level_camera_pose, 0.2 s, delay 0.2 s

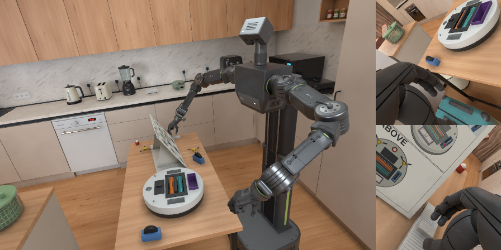R -200 774 1585, 0 100 0, -98 0 -22, 27, tips 13 20 104, 20 59 105, 5 59 105, -8 34 56, -18 33 50. L 128 594 555, 0 100 0, 92 0 -40, 45, tips 12 -10 105, 20 -68 106, 5 -68 105, -9 -34 55, -18 -33 50. Base. Camera 1661, -4 41 91, 99 11 0
R450694646500600500402500478027t500500500i500500500m500500500r500500500l500500500 L532649389500600500592500460045t500500500i500500500m500500500r500500500l500500500 B500500500

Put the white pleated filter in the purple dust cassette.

R450699646500600500402500478017t500505500i500496500m500496500l499500500 Lr500500499
